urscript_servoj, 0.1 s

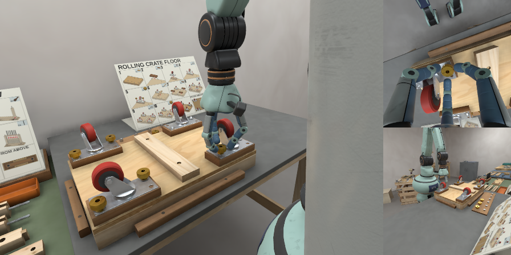R joints 8 8 144 3 20 -51, 266 -41 109, 0 0 -100, 76 64 0, 31, tips 0 -23 147, 22 12 147, -20 13 146. Torso joints 277. Base. Camera -81 286 352, 76 -53 -39, -59 -81 -5
servoj([0.1418, 0.1433, 2.5135, 0.0482, 0.3482, -0.8863])
rq_move(199)
set_thumb([0.000, -0.023, 0.147])
set_index([0.022, 0.012, 0.147])
set_middle([-0.020, 0.013, 0.146])
set_torso([0.277])
set_base([0.000, 0.000, 0.0000])

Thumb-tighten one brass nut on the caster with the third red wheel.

servoj([0.1459, 0.1096, 2.5068, 0.0446, 0.3901, -0.8863])
rq_move(197)
set_thumb([0.000, -0.024, 0.147])
set_index([0.021, 0.012, 0.147])
set_middle([-0.021, 0.013, 0.146])
